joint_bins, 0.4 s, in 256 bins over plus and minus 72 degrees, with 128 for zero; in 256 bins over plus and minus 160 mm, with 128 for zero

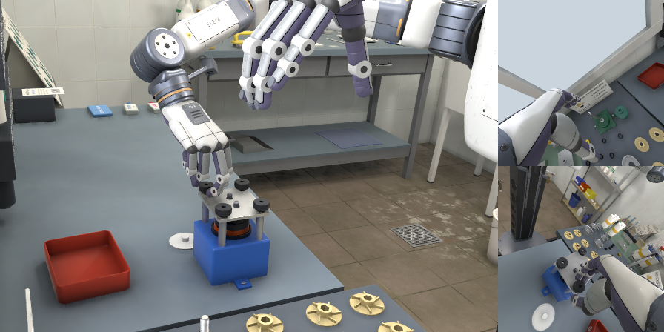R joints 98 44 -114 75 -41 75 84, 548 -227 139, -1 -1 -100, -42 91 -1, 28, tips 15 25 124, 24 69 126, 6 68 125, -10 40 66, -21 39 59. L joints 103 35 -73 101 71 -96 62, 572 116 391, 0 0 -100, -100 0 0, 96, tips 15 12 123, 21 -106 124, 4 -106 125, -13 -107 122, -28 -104 102. Torso joints 741. Base. Camera 819 528 505, -39 -84 -38, -92 39 6

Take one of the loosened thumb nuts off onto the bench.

140 144 116 156 113 83 190 74 128 128 128 128 128 128 128 128 128 128 128 128 128 128 128 128 128 128 127 128 128 128 255 128 128 128 128 128 128 128 128 128 128 128 128 128 128 128 128 128 128 128
